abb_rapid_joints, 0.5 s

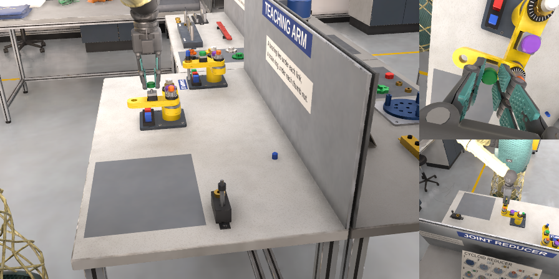R joints 121 18 60 105 -65 -66 -18, 668 63 191, 0 0 -100, 100 3 0, 23. Torso joints 661. Base. Camera 699 -1199 652, 9 88 -47, 99 -12 -2
MoveAbsJ [120.9,18.3,60.3,105.5,-64.6,-66.1,-18.0], vmax, fine, tool0;
g_MoveTo 22.6;
Set_torso [661.3];
Set_base [0.0,0.0,0.0];

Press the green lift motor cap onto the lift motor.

MoveAbsJ [120.5,18.2,59.7,105.6,-65.1,-65.4,-17.9], vmax, fine, tool0;
g_MoveTo 14.8;
Set_base [0.2,0.0,0.0];
